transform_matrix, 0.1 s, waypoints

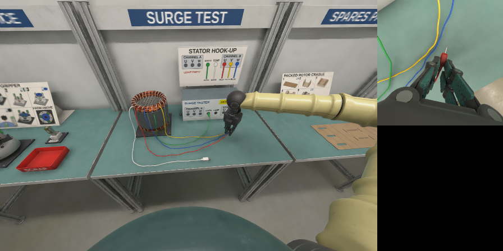R 648 -284 91, 12 -13 -99, -71 -71 1, 13. Camera 133 -6 628, 73 -4 -68, -6 -100 0
matrix: 0.699 -0.705 0.116 0.648 -0.694 -0.709 -0.125 -0.284 0.171 0.007 -0.985 0.091; gripper: 0.013

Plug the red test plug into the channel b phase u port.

matrix: 0.841 -0.520 0.151 0.681 -0.512 -0.854 -0.094 -0.293 0.177 0.002 -0.984 0.097; gripper: 0.000
